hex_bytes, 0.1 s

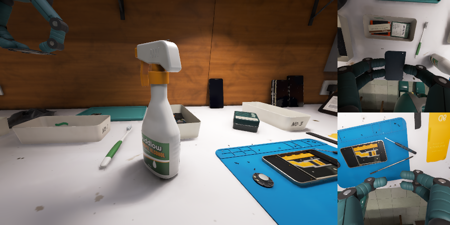R 373 65 177, 3 100 0, 100 -3 7, 24, tips 0 -21 129, 12 20 131, -12 20 131. L -262 -39 263, -2 100 -1, 100 2 8, 32, tips 0 26 130, 12 -23 130, -12 -23 130. Base. Head 3 17. Camera 928, 0 30 96, 100 0 0

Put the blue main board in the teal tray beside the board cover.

800800800800800800CF38008008008008008008008008008D682888B80D8027F6DC6800800800800800800800800800800800800800800
